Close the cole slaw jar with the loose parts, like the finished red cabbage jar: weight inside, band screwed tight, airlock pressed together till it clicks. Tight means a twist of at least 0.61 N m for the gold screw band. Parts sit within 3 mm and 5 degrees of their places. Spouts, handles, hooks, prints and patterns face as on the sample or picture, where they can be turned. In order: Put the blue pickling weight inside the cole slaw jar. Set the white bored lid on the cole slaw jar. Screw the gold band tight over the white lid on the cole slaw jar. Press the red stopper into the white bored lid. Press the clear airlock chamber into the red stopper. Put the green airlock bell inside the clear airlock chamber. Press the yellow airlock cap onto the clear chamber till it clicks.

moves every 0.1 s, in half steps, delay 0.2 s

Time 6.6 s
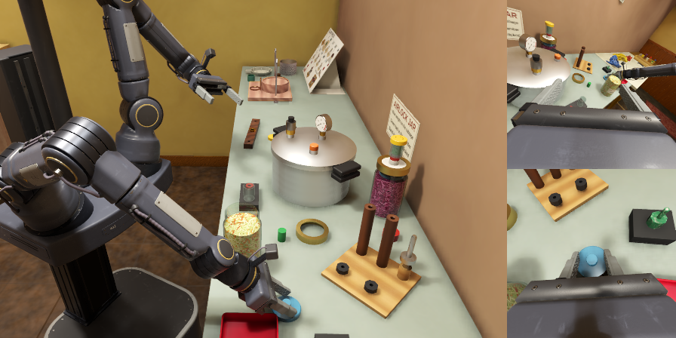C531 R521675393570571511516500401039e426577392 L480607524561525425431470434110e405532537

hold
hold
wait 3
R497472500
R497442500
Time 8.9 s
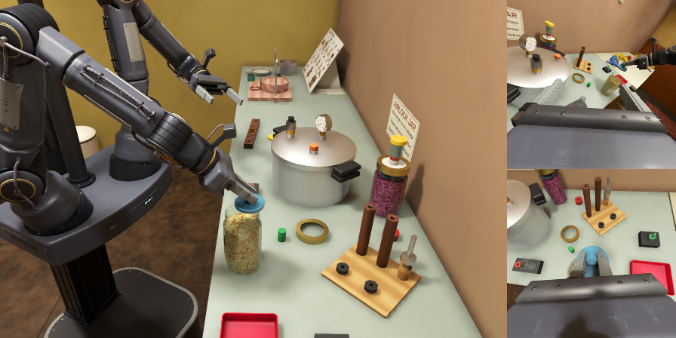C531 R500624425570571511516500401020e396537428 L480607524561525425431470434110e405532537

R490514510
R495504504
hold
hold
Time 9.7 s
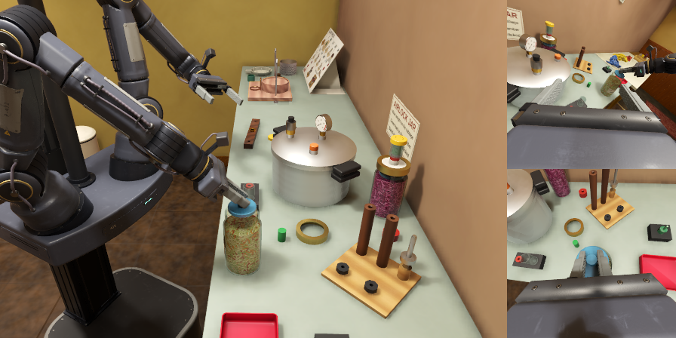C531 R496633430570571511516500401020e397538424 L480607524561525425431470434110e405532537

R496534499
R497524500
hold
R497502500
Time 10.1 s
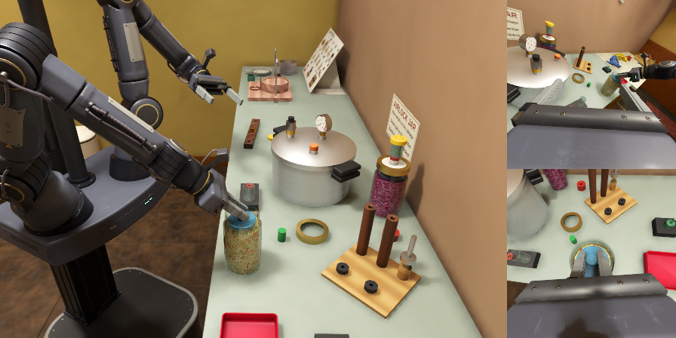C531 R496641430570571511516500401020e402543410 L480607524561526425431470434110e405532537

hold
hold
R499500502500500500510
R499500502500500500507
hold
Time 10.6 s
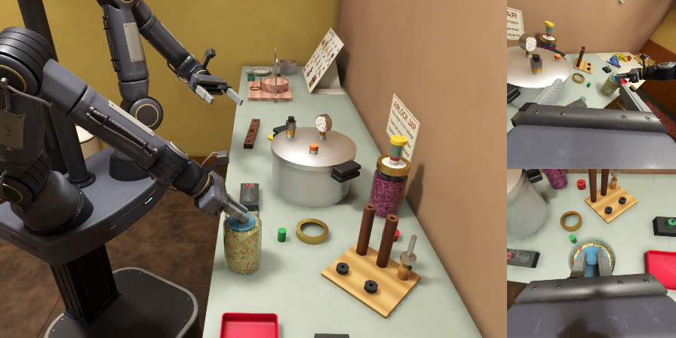C531 R496642430570571511516500401020e402545408 L480607524561525425431470434110e405532537

hold
R498484499 L497506515503498502460
R498458499 L496518539511494505460
R495434494498504499540 L498530568519490511460
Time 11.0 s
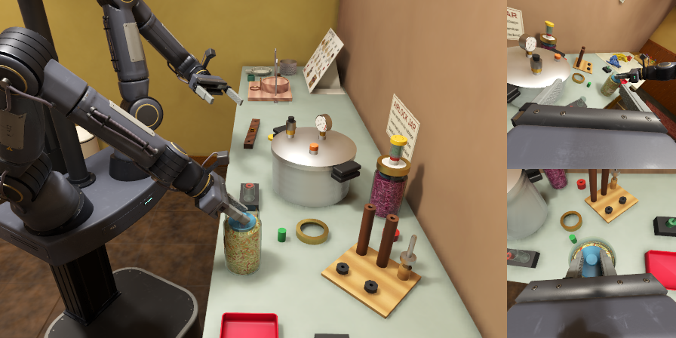C531 R496643430569571511516500401027e403545408 L480607524561526425431470434110e405532537

R487420481500510497540 L502540590524488515500
R474424457500516497540 L507548599527486517460
R459442426500522497540 L515550599527484517464
R449460407499524494540 L522552602527484517500
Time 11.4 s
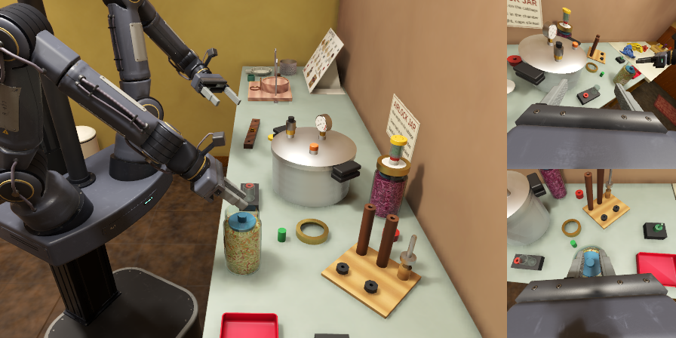C531 R494629427571570508512500401027e395537425 L481614539563541434438475425083e409532538

R444478400499524494540 L530554598524484515500
R445490399499524494540 L538556594523486512500
R450500409501522496537 L547556588520486510500
R454508420501518496500 L556556580519486508500
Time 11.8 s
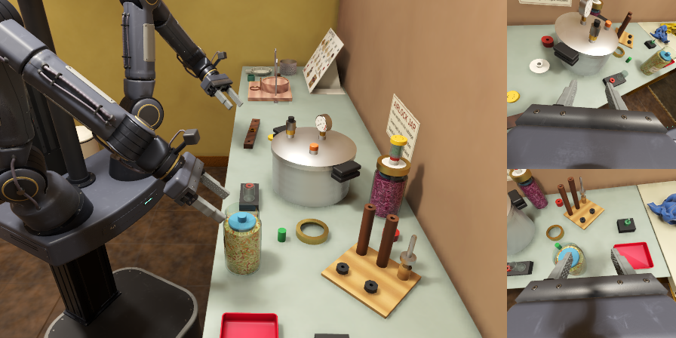C531 R484621408574568496495499400081e382533426 L487626560564559450450483415054e419533544

R462514436500514497500 L564556568515486506500
R470518449500512497500 L569556558512488504500
R476518461500510497500 L575556549510490503500
R482514470500508497500 L584558538510490500500
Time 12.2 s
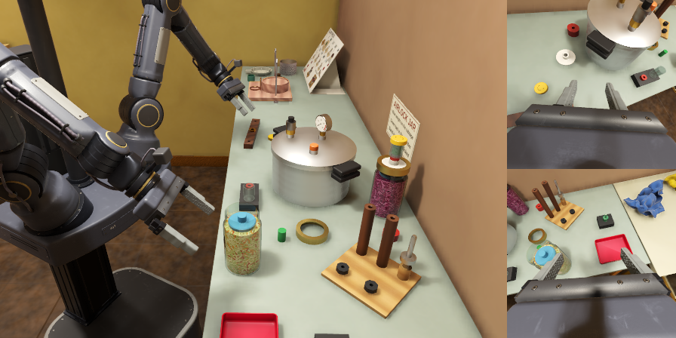C531 R475623393574566487483500402110e374534415 L499638577564568464459491409054e433538553

L589558527507492497500
L590558516504492495500
L592556502503494492500e557552531
L589552493503494490500
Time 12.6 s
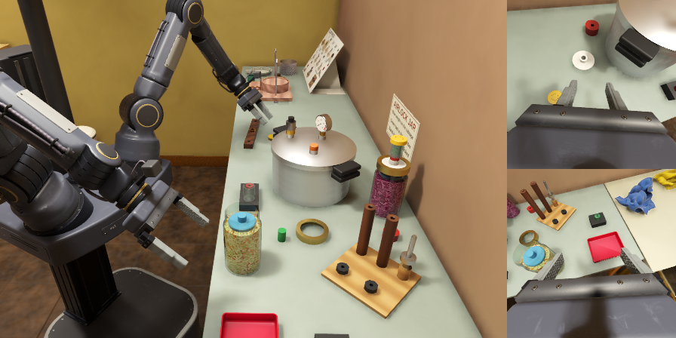C531 R473626388575564483478500402110e370537405 L517651585565570472464496407054e447548561

L581546487500494490500
L572542478500496490500
L562534476500498490500
L550528479500498493500
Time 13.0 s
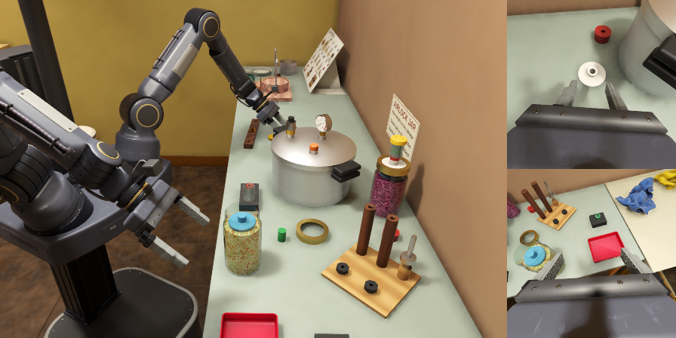C531 R473626388575564483478500402110e370537405 L535663584570566475467499405054e459559567

L538520481499498494500
L525512486499500494500
L511504491
hold
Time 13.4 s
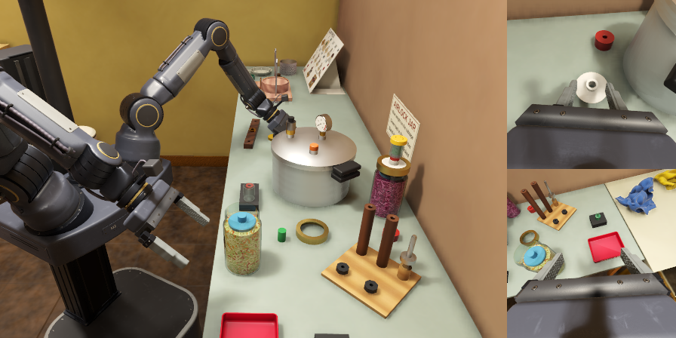C531 R473626388575564483478500402110e370537405 L546669580574563475468500405054e466566569

hold
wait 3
L496496499
L496494499
hold
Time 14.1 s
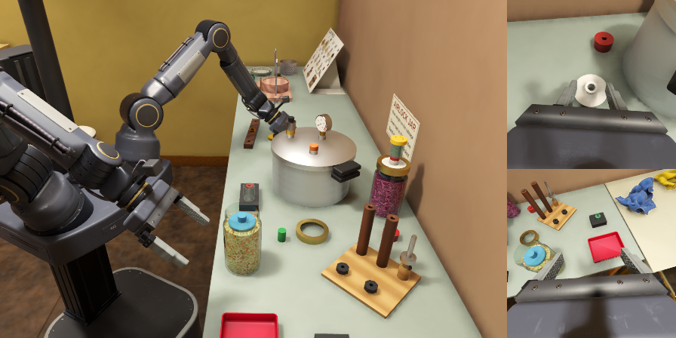C531 R473626388575564483478500402110e370537405 L547669579574562475468500405054e467568569

hold
hold
L506514495
L516530492
L519534491
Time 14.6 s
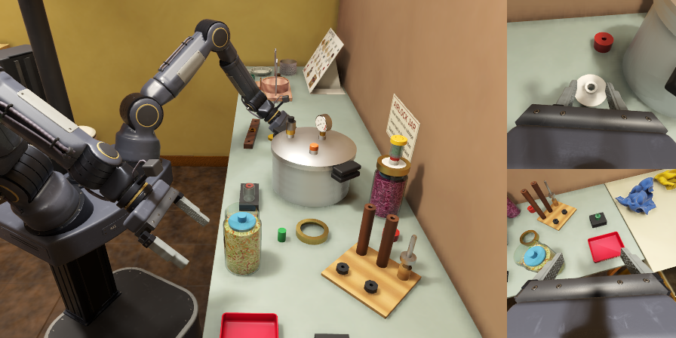C531 R473626388575564483478500402110e370537405 L546669579574562475468500405054e467567569

L514526495
L505514496
hold
hold
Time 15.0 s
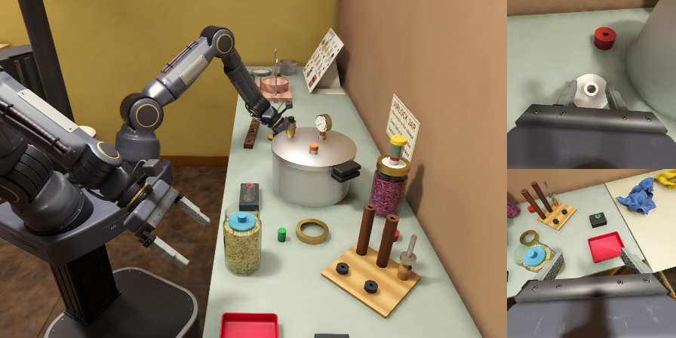C531 R473626388575564483478500402110e370537405 L550676578574562475468500405054e470573570

L497496498500500500460
L498496499500500500460
L498498499500500500460
L497498500
hold
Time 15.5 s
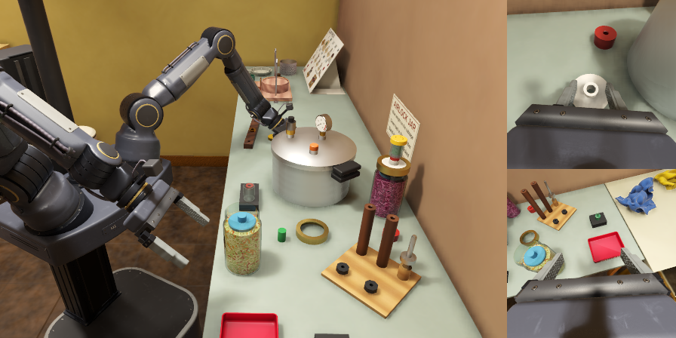C531 R473626388575564483478500402110e370537405 L550676577574562475468500405054e471573570

L497496500500500500460
L498498499
hold
hold
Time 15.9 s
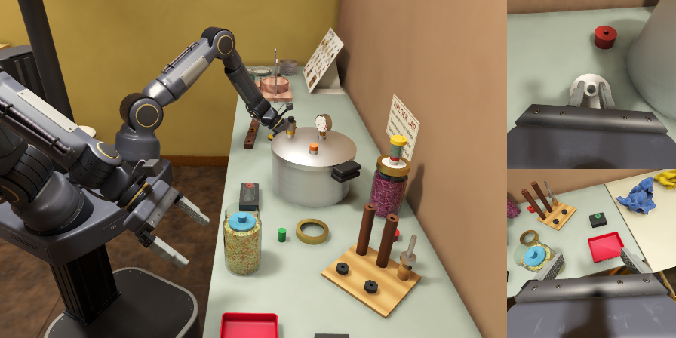C531 R473626388575564483478500402110e370537405 L550676577574562475468500405026e471573570

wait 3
L498468499501500498500
L497438498
L498410496502500494500
L496400492503502490500
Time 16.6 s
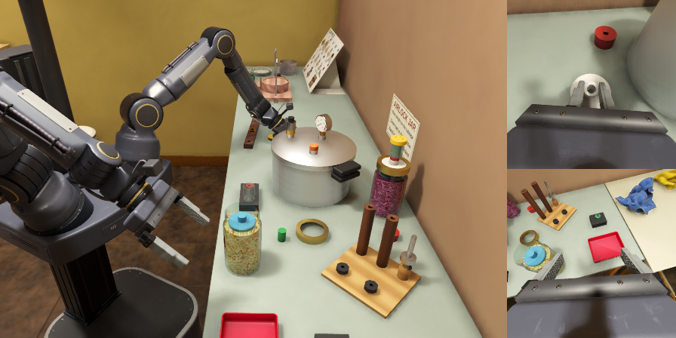C531 R473626388575564483478500402110e370537405 L550675577574562475468500405026e470572570

L493390485501502488500
L492386477501502488500
L488392469501502488500
L486392461501504488500
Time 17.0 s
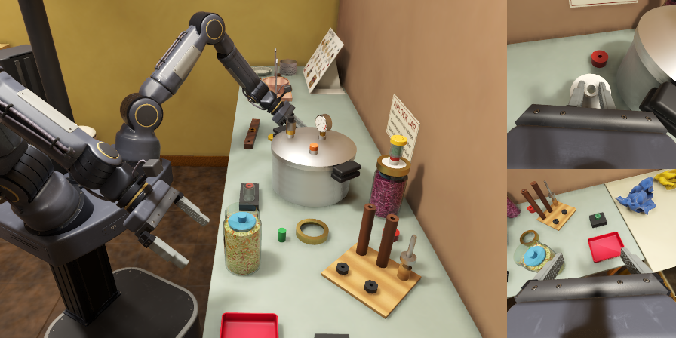C531 R473626388575564483478500402110e370537405 L550654576578558475468503405026e461559565

L482398453501504488500
L479400443500504490500
L475406435500504490500
L473414431500504490500
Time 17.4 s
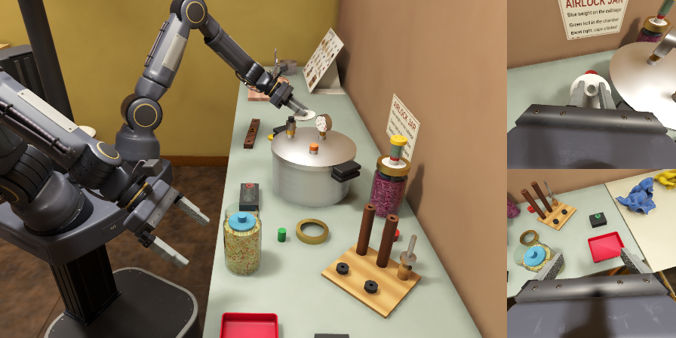C531 R473626388575564483478500402110e370537405 L547632568582552474466507406026e449547558

L472422426500504493500
L471428417499506494500
L467436412499506494500
L465444408499508494500
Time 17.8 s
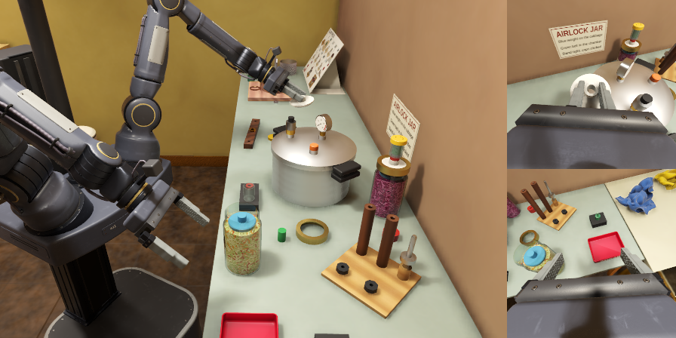C531 R473626388575564483478500402110e370537405 L542614553584546472464509407026e433538552

L465450405499508494500
L463456401500508497500
L461464400500508497500
L461472400498510499500
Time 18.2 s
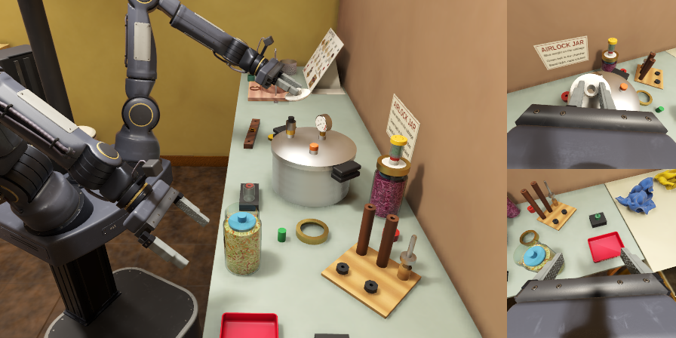C531 R473626388575564483478500402110e370537405 L535601534585543468460510409026e419534548

L460478398500510500500
R497498500 L460484392502510501500
L458492394500512503500
L459498396499512504500
